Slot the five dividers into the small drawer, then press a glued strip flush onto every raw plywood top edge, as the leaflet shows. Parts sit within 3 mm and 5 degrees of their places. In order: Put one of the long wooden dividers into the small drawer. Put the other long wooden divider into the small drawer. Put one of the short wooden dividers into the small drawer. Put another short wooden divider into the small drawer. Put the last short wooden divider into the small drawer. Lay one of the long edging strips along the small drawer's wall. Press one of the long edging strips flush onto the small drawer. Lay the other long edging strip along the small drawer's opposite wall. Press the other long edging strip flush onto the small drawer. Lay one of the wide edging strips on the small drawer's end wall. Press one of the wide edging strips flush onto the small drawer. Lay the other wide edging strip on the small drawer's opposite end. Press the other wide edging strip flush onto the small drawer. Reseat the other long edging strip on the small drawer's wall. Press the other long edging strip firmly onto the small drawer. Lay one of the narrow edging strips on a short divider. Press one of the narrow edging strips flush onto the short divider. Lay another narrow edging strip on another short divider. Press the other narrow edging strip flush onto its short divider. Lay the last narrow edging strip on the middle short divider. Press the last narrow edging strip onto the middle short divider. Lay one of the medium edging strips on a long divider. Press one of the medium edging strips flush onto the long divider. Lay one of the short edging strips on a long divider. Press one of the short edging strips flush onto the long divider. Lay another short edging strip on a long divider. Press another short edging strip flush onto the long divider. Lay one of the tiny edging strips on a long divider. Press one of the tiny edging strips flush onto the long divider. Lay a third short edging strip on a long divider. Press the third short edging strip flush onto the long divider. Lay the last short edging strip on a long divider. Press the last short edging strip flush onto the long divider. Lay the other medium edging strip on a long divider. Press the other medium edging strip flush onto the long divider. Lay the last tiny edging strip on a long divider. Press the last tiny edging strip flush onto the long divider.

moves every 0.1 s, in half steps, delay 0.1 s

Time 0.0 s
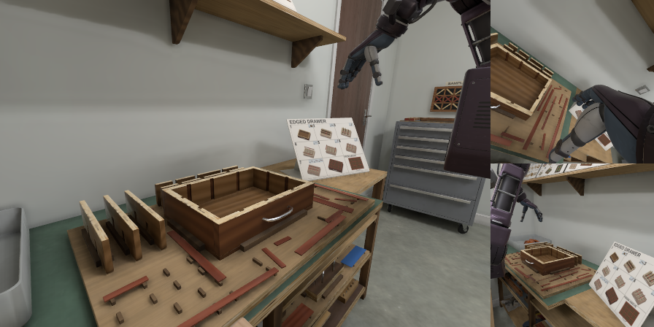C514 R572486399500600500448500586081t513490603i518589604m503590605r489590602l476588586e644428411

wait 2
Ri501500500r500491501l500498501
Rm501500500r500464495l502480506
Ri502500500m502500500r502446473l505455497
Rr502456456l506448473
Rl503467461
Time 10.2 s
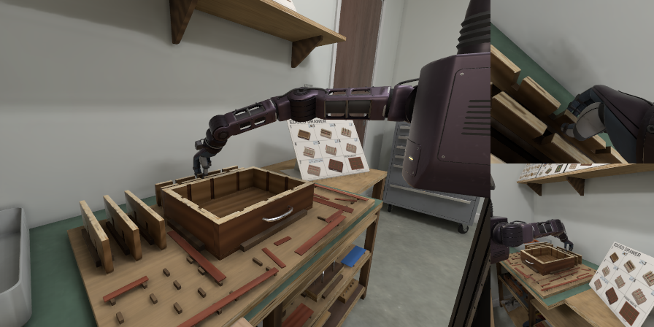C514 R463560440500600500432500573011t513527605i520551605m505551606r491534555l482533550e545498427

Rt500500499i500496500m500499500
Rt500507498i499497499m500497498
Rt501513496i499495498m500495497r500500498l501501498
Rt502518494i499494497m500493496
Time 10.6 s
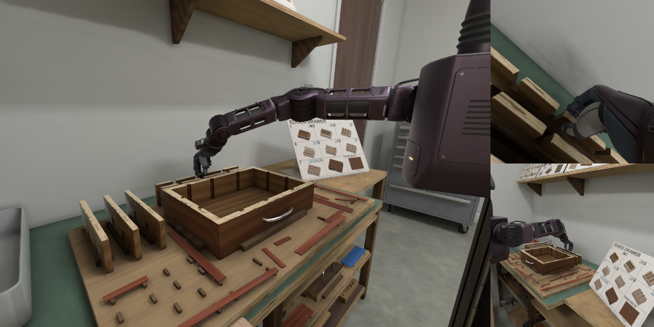C514 R463560441500600500432500573009t513527605i520549606m505549606r491534555l482533550e545498427

R500492497t502516494r500500497
R500478497t502516494i498492497m499492496l500500498
R500456497i498492497r500500498
R503436498r500500498l500500498
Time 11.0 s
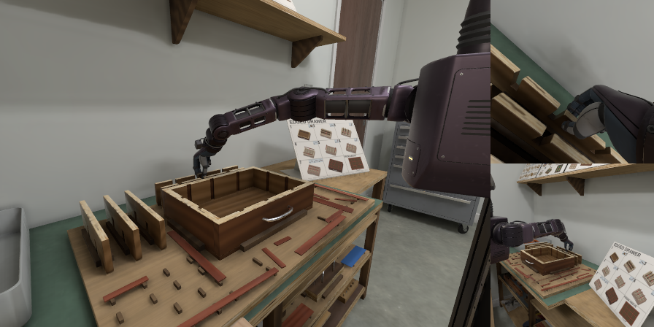C514 R463559441500600500432500573007t513530604i520550605m506550605r491534553l482533547e545498428

R502422496
R500416497r500500498l501501498
R500426497e505458497
R502442499t501515495r500501498l500501498
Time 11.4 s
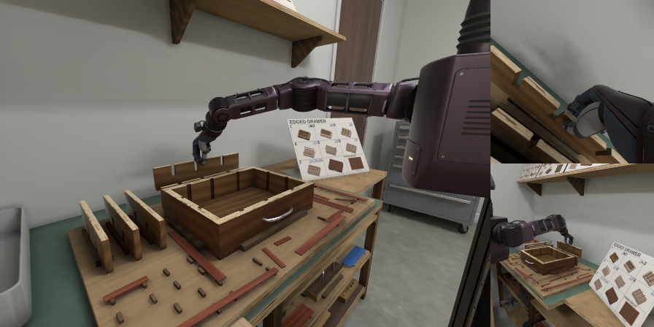C514 R463543440499600500432500573007t513530604i520550605m505549605r491534550l482534545e547488429

R502464496
hold
Rr500501498l500501499
hold
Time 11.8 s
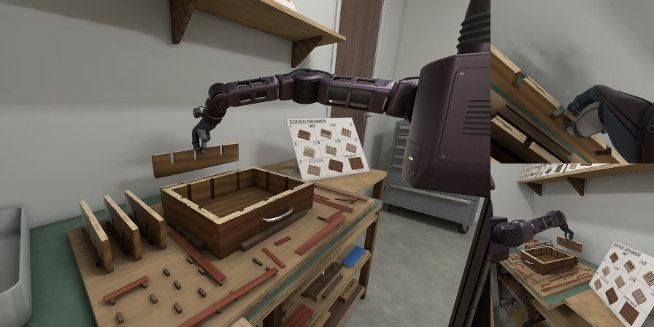C514 R463537440500600500432500573007t513530605i520549605m505549605r492535549l482535544e547485429

hold
R514494485
R528490470
R549488448
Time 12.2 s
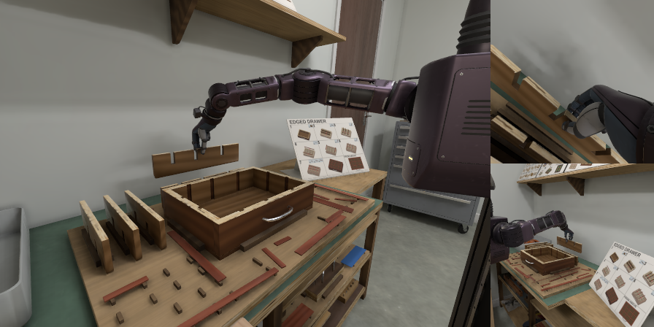C514 R464537439500600500432500573007t513530605i520549605m505549605r492535547l482536543e549483431

R565492429
R579496414500498500500e533450523
R584498408e525454511
R581500410e518458502
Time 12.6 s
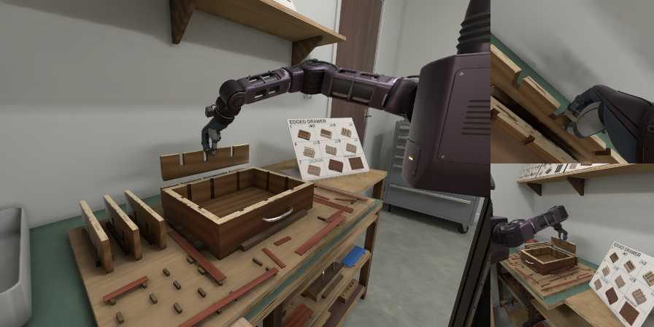C514 R477536425499600500432499573007t513530605i520549605m505549605r492535547l482536543e555474435

R569502421e511458487
R551506444e504464482
R535508463499498498500e502478486
R516504481
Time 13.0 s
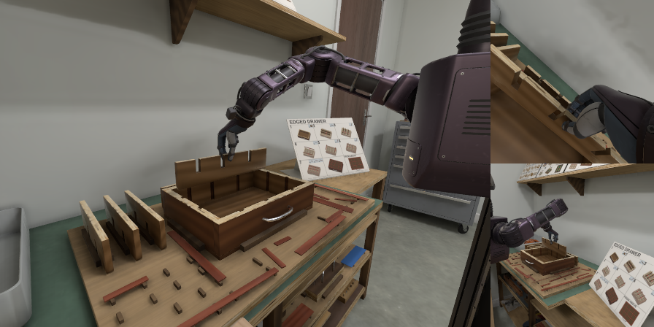C514 R490537411499600500431499573007t513530605i520549605m505549605r492535547l482536543e557467433

R506500491
hold
hold
hold
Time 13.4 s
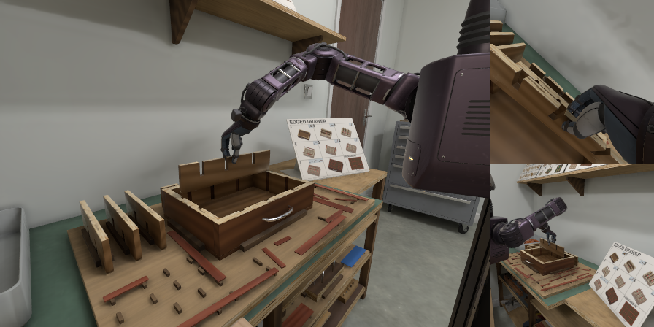C514 R491538410499600500431500572007t513530605i520549605m505549605r492535547l482536543e557467433

R503504498502500499500
R503508498503502498500
R503508498
R500506497
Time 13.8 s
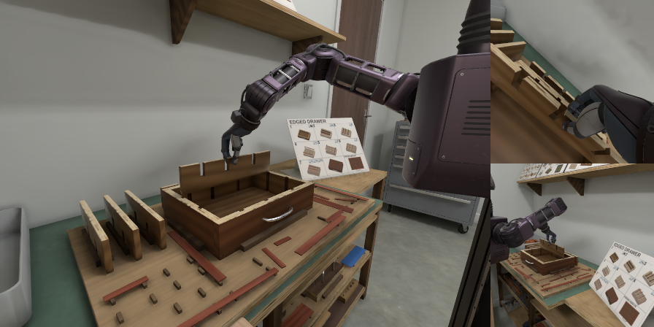C514 R491539410500600501431500573007t513530605i520549605m505549605r492535547l482536543e556468432

R500508497
R500512497
R502514499
R503514498
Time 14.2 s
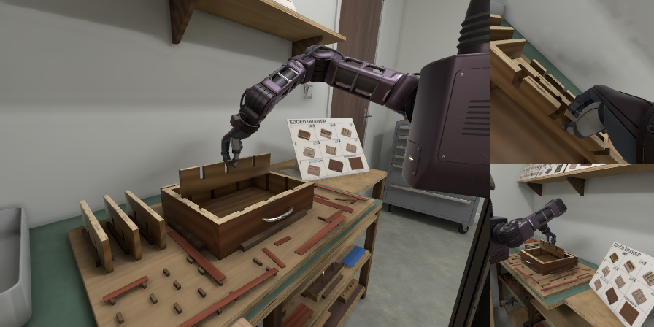C514 R491541410500600501432500573007t513530605i520549605m505549605r492535547l482536543e555469432

R503510498
hold
R500498497
hold
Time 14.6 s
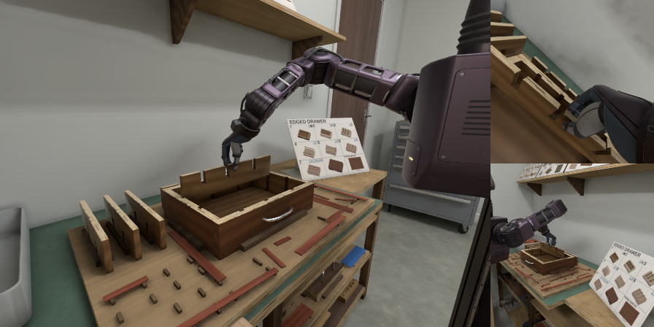C514 R491543410500600501431500573007t513529605i520549605m505549605r492535547l482536543e555470432

hold
R502500499499500498500
R502506499
R500516500497500500500
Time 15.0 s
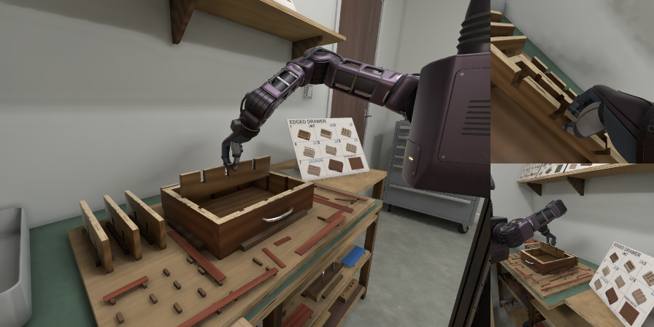C514 R491543410501600500432501573007t513529605i520549605m505549605r492535547l482536543e555471433

R500528497
R502540499
R502546496
R500546497
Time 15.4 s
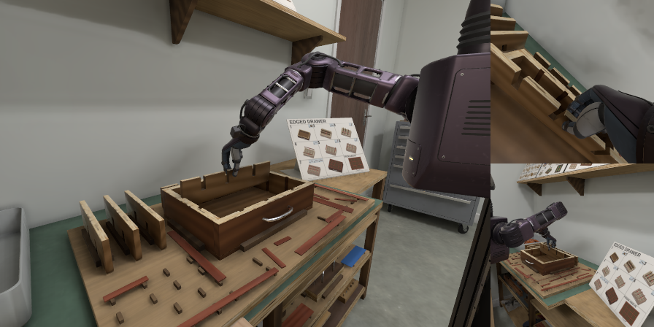C514 R491549410501600499432501573007t513529605i520549605m505549605r492535547l482536543e554474433

R500542497e488520494
R502534499
R502520499
hold
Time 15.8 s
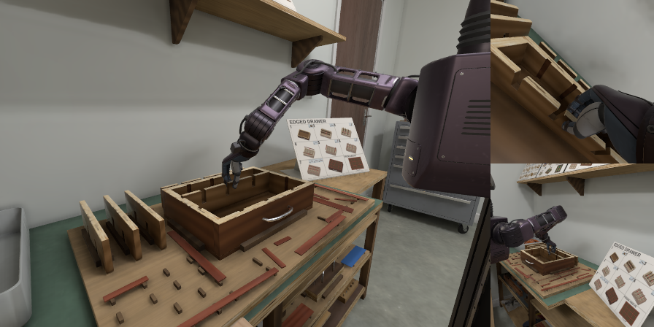C514 R491558410501600499431501573007t513529605i520549605m505549605r492535547l482536543e551479432

R500504497m500493497r500501499
R500504497
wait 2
Rt501508498i500496499m499496499
R503502498t499500500i500499500m499500500
R503500498t500498500i500502500m500502500
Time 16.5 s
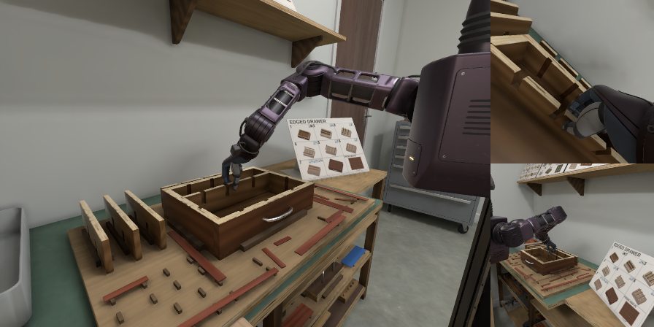C514 R491558410501600499432501573008t512529605i520550605m505550605r492536547l482536543e551479432

R502498499t500496500i500504500m501504500
R500486497t500492500i500509500m501509500r500500501l500500501
R500472497m500507500r500498505l500498504
R500460497i500505500r500499504l500499503
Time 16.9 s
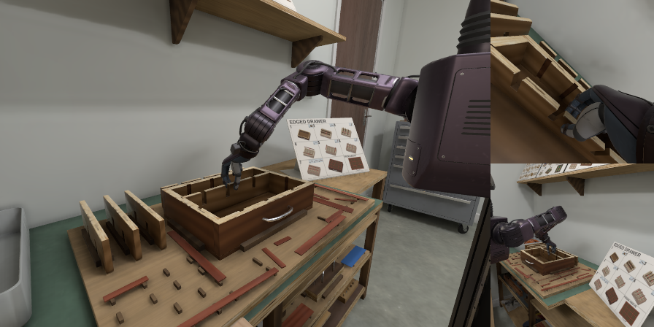C514 R491556410501600499431501573023t512522605i520557605m506557605r492536548l481535544e552478432

R502454499t500499500i500501500r500498506l501498504
R502458499l500500502
R502468499r500499504
R500482497r500500502l500500501
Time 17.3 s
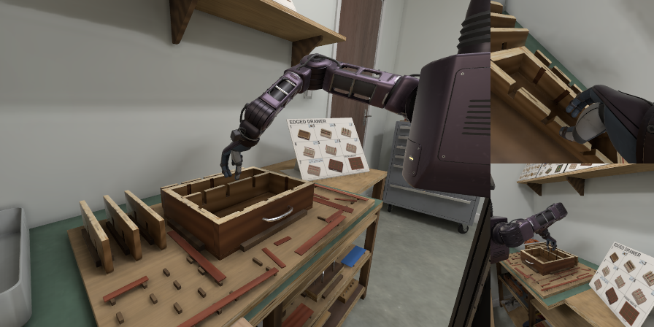C514 R491549410501600499432501573025t512521605i520558605m505558605r492534554l482534548e554474433

Rl501499502
Rl501499502
hold
hold
R486500512
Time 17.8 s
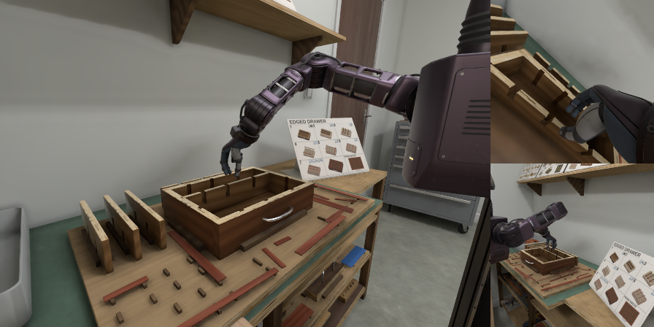C514 R491547410501600499431501573025t512521605i520558605m505558605r492534555l482533550e554473433

R470500531e497506500
R446500555501502502500
R431500571
R422504580e483554504
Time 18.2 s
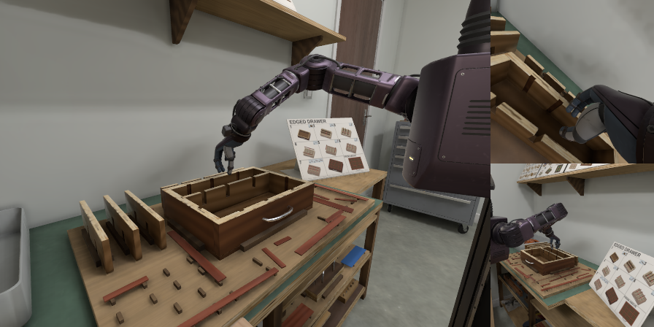C514 R482548420501600499432501573025t512521605i520558605m505558605r492534555l482533550e553477433

R427508577502500503500e485566506
R447516557e484562502
R470522534e486548498
R488514511
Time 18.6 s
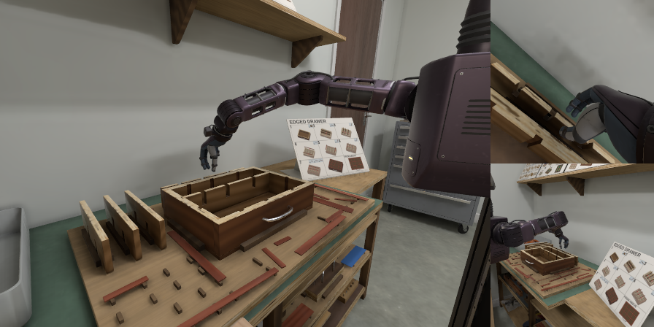C514 R471550432500600500432500573025t512521605i520558605m505558605r492534555l482533550e551486434

R497504502503502500500
hold
R500500497500500500500
hold
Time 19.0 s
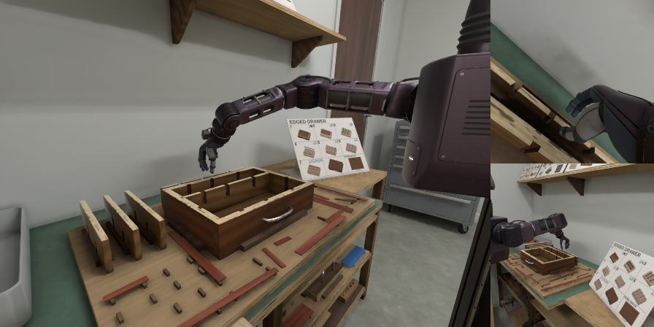C514 R470551433500600501433499574025t512521605i520558605m505558605r492534555l482533550e550489433

hold
hold
R500510497
R500522497
R500532497
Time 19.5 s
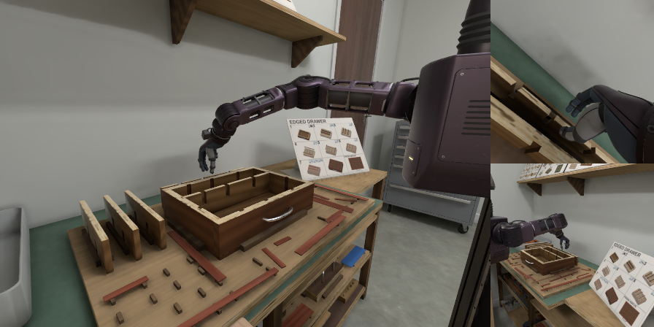C514 R470553433500600500432500574025t512521605i520558605m505558605r492534555l482533550e550491433

R500534497
R500530497
R500524497
hold
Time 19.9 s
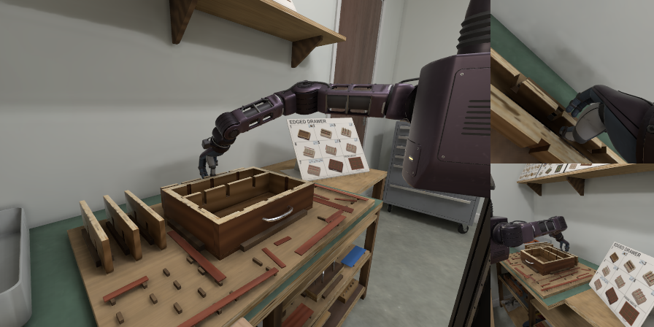C514 R470559433500600500432500574025t512521605i520558605m505558605r492534555l482533550e549494433

R502504499
hold
Rt500507500i500495500m500495500
hold
R500498497t500507500i500494500m500495500
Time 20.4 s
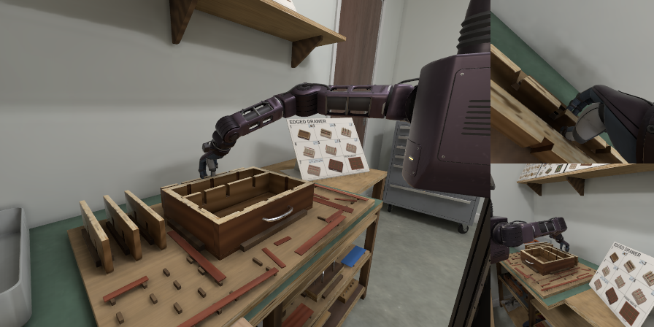C514 R470561433500600500432500574023t512522605i520557605m505557605r492534555l482533550e549495433

Rt500506500i500494500m500495500
Rt500506500i500494500m500495500
Rt500506500i500494500m500495500
Rt501505498i499497499m500499499
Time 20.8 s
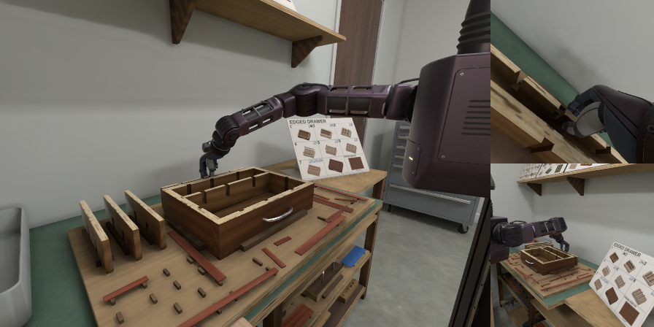C514 R470560433500600500432500574010t512529605i520551606m506551606r492534555l482533550e549495433

Rt501511496i499495498m499497498r500500499l500500499
Rt502517493i498493497m499494497r500500497l500500498
Rt502517494i498492497m499493497
R500492497t502516494i498491497l501500498
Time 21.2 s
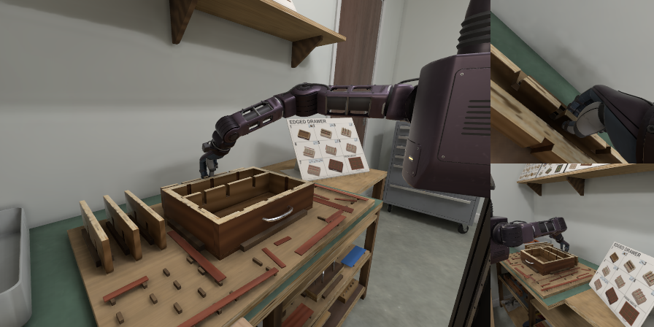C514 R470560433500600500432500574008t512530605i520550606m505551605r492534554l482533549e549495433

R500478497r500500498l501501498
R502456499r500500498
R502436499e508460504
R500422497r500500498l500500498e508454501
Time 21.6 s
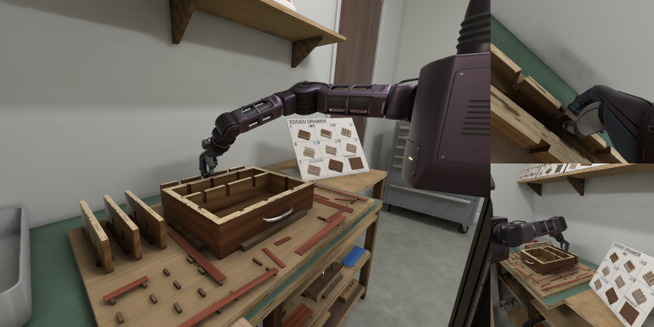C514 R470557433500600500432500574007t512531605i520550606m505551605r492534551l483534546e549493433

R500416497e507456500
R500426497e510462500
R502442499r500501498l500500498
R502464496
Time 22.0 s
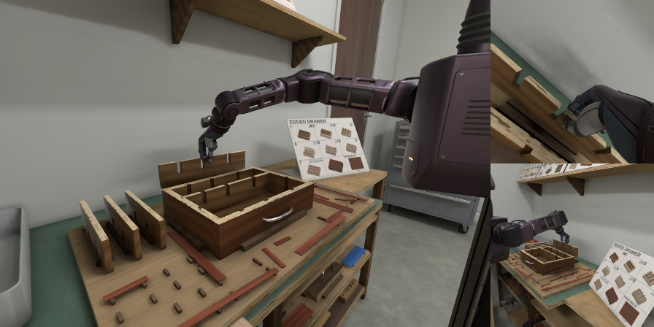C514 R470542433500600500432500574007t512531605i520550606m505551605r492534549l482534544e551484434

hold
hold
Rt501515494r499501499l500501500
hold
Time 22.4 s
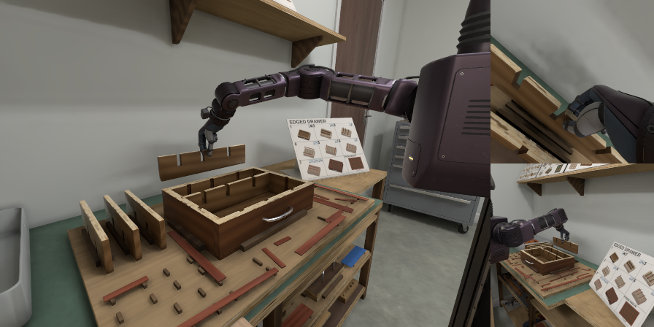C514 R470537433500600500432500574007t512531605i520550606m505551605r492535548l482534543e551482434

R502496496
R512492486
R525488473
R544490451
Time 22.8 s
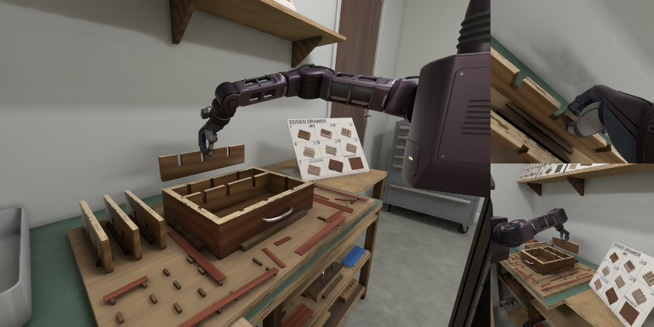C514 R471537432500600500432500574007t511531604i520550606m505551605r491535547l482535543e552480434

R560492433501500502500e523456508
R576496417e521440495
R583498409e517430478
R586500407502500499500e510440473
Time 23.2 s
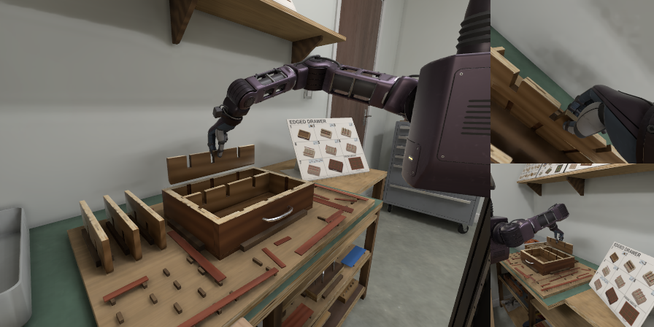C514 R481536420498600501432498573007t511531604i520550606m505551605r491535547l482535543e555473435

R585500410e504454470
R579502417503500500500e502452462
R567504428e498458455
R549506445e496474466
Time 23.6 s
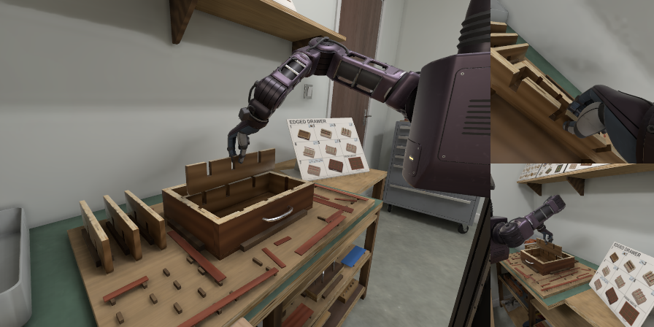C514 R499537401497600503432496573007t511531604i520550606m505551605r491535547l482535543e557461426

R533506464e496490481
R516504481
hold
hold
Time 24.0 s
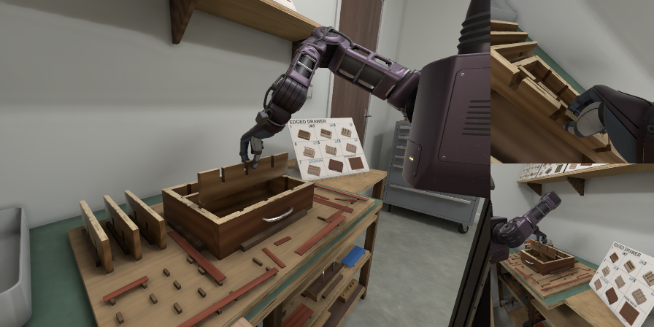C514 R505538395498600503432497573007t511531604i520550606m505551605r491535547l482535543e556459424

hold
hold
R502502499501504502500e497496490
R503506498503506505500e493492480
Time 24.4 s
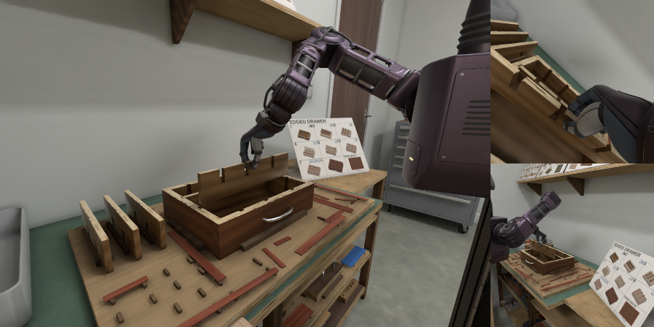C514 R505538395498600502432497574007t511531604i520550606m505551605r491535547l482535543e556459423

R502504496502506503500
hold
hold
hold
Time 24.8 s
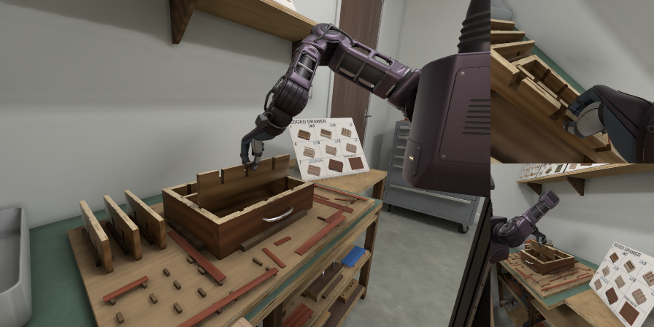C514 R505539395496600504435495576007t511531604i520550606m505551605r491535547l482535543e555458421

hold
R502500499
R502502499502502499500
R502504499t503514495i499491496m500492496r500501499
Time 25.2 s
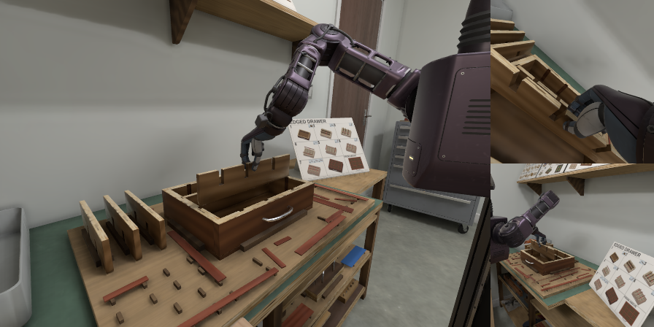C514 R505539395497600504435495576007t511531604i520550606m505551605r491535547l482535543e555459421

R502504499
R502508499
R502512499
R500516497
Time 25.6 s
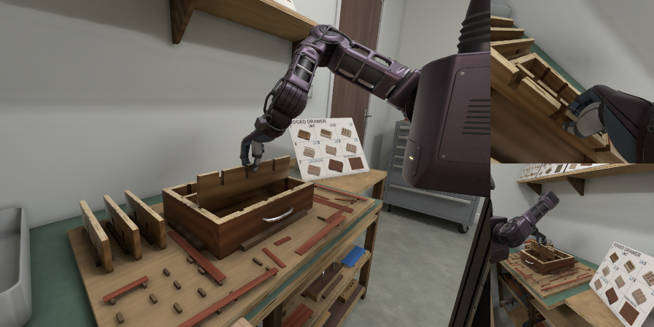C514 R505541395497600504435495576007t512530605i520549605m505550605r491536547l482535543e554460421

R500514497
R502508499
R502502499
hold
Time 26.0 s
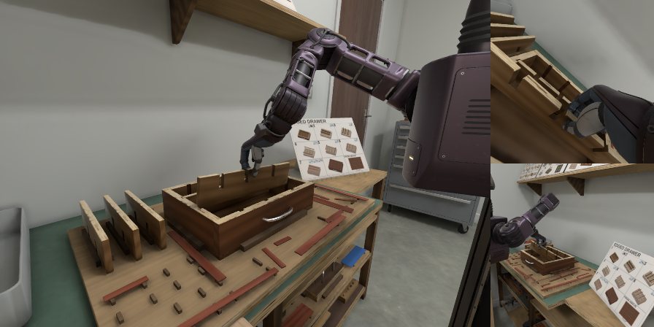C514 R505543395497600504435495576007t512530605i520549605m505550605r491536547l482535543e553461421

hold
hold
R503498498
R507498500
R506498501502500499500
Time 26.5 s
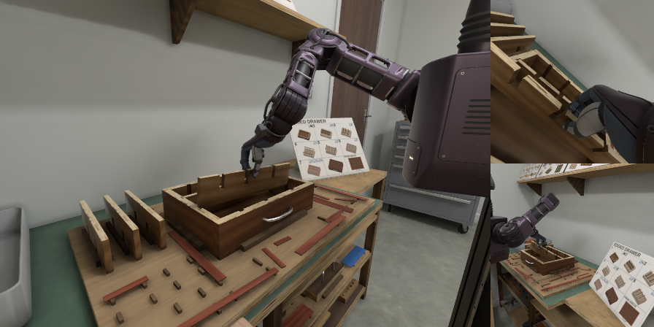C514 R506543395497600504435495576007t512530605i520549605m505550605r491536547l482535543e553461421

R503500500502500496500
R496500498503500490500
R493500497504500488500
R495500496503500490500
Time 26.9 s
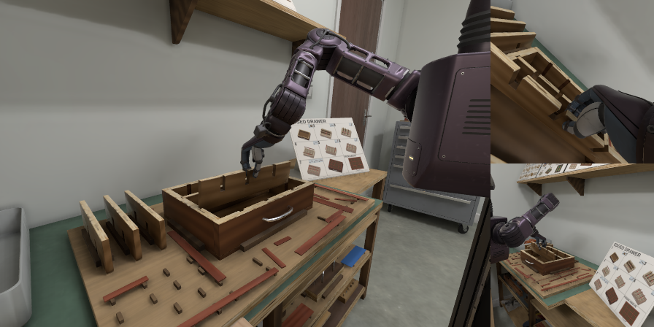C514 R505544395501600505435497576007t512530605i520549605m505550605r491536547l482535543e553462421

hold
hold
hold
hold
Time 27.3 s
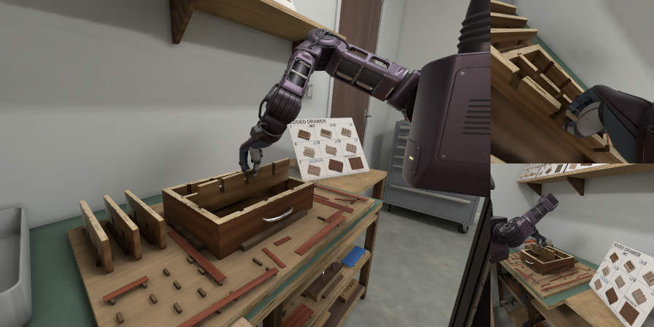C514 R505544395504600506435498576007t512530605i520549605m505550605r491536547l482535543e552462420

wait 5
R500498497
R500498497497500502500
R503498500493500505500
hold
hold
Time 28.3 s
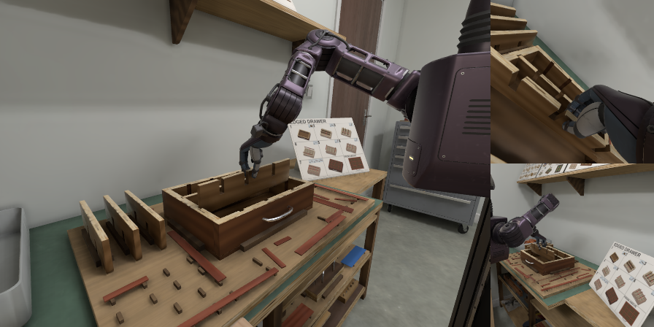C514 R505544395502600503435499576007t512530605i520549605m505550605r491536547l482535543e553462421

hold
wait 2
R500500497498500501500
R500506497
R502516499498500501500e495506496
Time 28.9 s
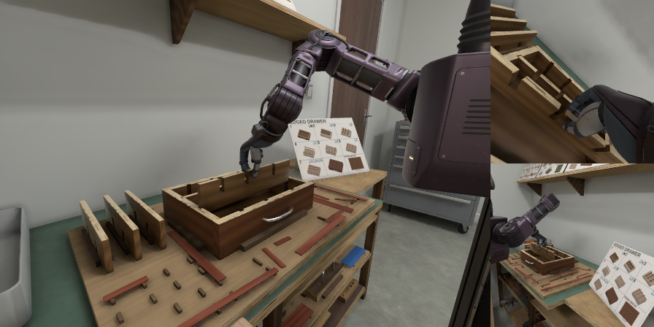C514 R505544395502600503435499576007t512530605i520549605m505550605r491536547l482535543e553462422

R502528499
R500538497
R500544497
R500546497
